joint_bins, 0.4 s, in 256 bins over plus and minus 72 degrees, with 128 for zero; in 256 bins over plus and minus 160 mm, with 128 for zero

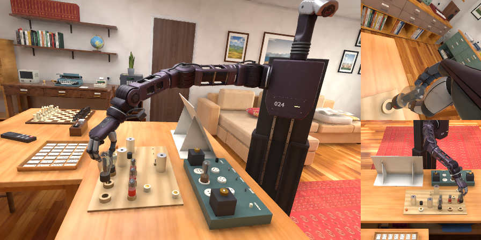R joints 87 53 -106 47 98 -37 5, 632 -474 967, 0 0 -100, 98 -19 0, 26, tips 12 18 104, 20 57 105, 5 57 106, -9 34 48, -18 34 44. Torso joints 722. Base. Camera 1006 -31 1259, -85 -44 -28, -48 87 8

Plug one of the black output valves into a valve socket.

128 128 128 128 128 128 128 36 128 128 128 128 128 128 128 128 128 128 128 128 128 128 128 128 128 128 128
